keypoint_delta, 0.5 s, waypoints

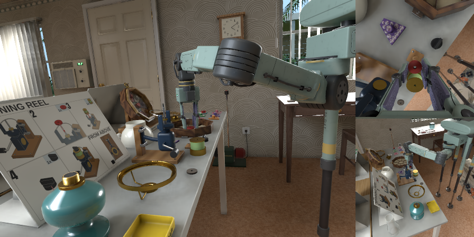R 32 207 888, 0 100 1, 97 0 23, 32. Camera 306, -2 20 98, 100 8 0

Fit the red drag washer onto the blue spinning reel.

R471378467509500509490500485
